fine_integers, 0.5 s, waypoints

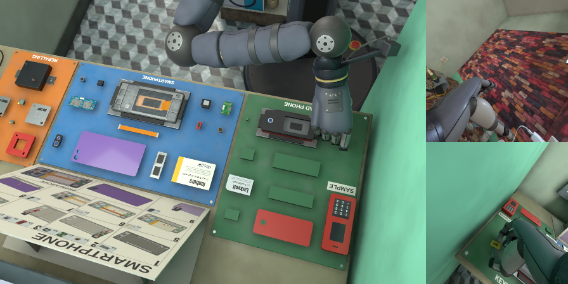R 518 -67 11, 2 17 -98, 99 -13 0, 9, tips 17 30 107, 18 64 108, 6 44 74, -10 41 66, -22 40 59. L 537 281 286, 89 -45 5, -41 -84 -36, 96, tips 15 12 123, 21 -106 124, 4 -106 125, -13 -107 122, -28 -104 102. Camera 822 -257 804, -36 -10 -93, 5 99 -13
51801,-6679,1110,-22680,-19922,-1985,912,1750,2986,10651,1767,6436,10792,646,4360,7375,-987,4073,6559,-2153,3955,5936,53678,28051,28577,19363,-8656,22211,9600,1502,1195,12310,2112,-10563,12425,394,-10616,12531,-1257,-10692,12153,-2816,-10436,10223

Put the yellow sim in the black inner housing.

52467,-6829,-413,-22686,-19917,-1977,933,1745,2938,10612,1755,6449,10723,642,4364,7371,-988,4069,6508,-2113,3933,5869,53666,28052,28571,19358,-8651,22213,9600,1502,1195,12310,2112,-10563,12425,394,-10616,12531,-1257,-10692,12153,-2816,-10436,10223
